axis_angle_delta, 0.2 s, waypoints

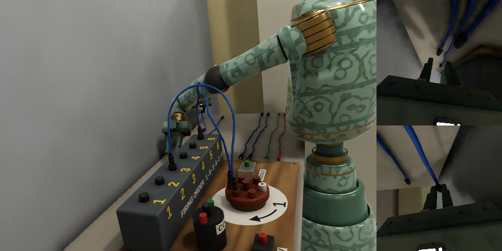R 612 -305 879, 25 -67 -70, 94 35 0, 13. L 570 204 857, 2 71 -71, -100 3 0, 30. Base. Camera 88 1148 1266, 37 -88 -29, -93 -35 -14

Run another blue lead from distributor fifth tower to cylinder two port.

right position: 0.0 0.0 0.0; rotation: 0.68 -0.71 -0.18 0.1; gripper: 0.0
left position: 0.0 0.0 0.1; rotation: -0.53 -0.66 -0.53 0.1
